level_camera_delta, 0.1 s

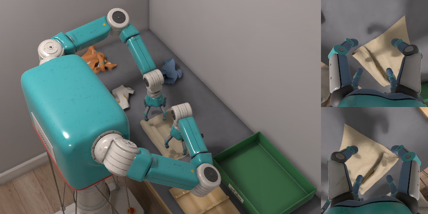R 108 1415 1015, 1 100 5, -94 3 -33, 95, tips 0 -55 123, 55 0 123, 0 54 123, -54 0 123. L 3 1414 1185, 4 100 0, 69 -3 73, 96, tips 0 55 123, 54 0 123, 0 -54 124, -54 0 123. Base. Camera 1484, 1 76 65, 100 -2 0

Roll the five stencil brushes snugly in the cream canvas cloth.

R484503502501516499499t500496500i497500500m500497500r504500500 L494503484501485497496t500502500i493500500m500505500r506500500 B500500500
